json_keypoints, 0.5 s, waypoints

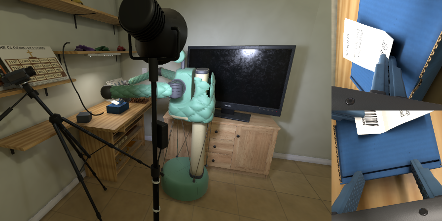R 796 -154 897, 0 53 -85, 100 1 1, 70. L 765 -51 896, 73 0 -69, -69 -1 -73, 0. Base. Camera -241 1662 1458, 26 -91 -32, -96 -27 0
{"right": {"points": [795.6, -218.0, 998.8, 751.4, -154.6, 896.7, 841.0, -153.4, 897.9]}, "left": {"points": [678.1, -51.2, 978.7, 758.5, -51.1, 889.1, 772.3, -50.8, 903.6]}, "base": [0.0, 0.0, 0.000]}

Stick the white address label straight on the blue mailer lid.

{"right": {"points": [795.8, -216.8, 991.9, 750.1, -154.2, 889.8, 839.9, -153.2, 889.8]}, "left": {"points": [652.2, -52.1, 1000.3, 730.4, -51.9, 908.7, 744.5, -51.7, 923.0]}, "base": [-0.2, 0.0, 0.000]}
